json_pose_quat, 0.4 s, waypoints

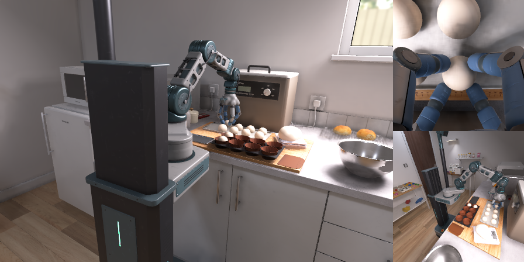R 648 10 907, 0 0 -100, 75 66 0, 37, tips 0 -27 157, 29 0 158, 0 29 157, -28 0 157. Base. Camera -632 -446 1281, 85 43 -31, 46 -89 2
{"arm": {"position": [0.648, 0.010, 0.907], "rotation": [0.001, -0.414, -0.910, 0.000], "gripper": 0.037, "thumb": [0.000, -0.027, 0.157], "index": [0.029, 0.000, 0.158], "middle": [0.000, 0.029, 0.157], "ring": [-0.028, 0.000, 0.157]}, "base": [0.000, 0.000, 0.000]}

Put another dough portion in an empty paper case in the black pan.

{"arm": {"position": [0.607, -0.012, 0.947], "rotation": [0.000, -0.415, -0.910, 0.000], "gripper": 0.021, "thumb": [0.000, -0.024, 0.157], "index": [0.024, 0.000, 0.156], "middle": [0.000, 0.024, 0.156], "ring": [-0.024, 0.000, 0.155]}}
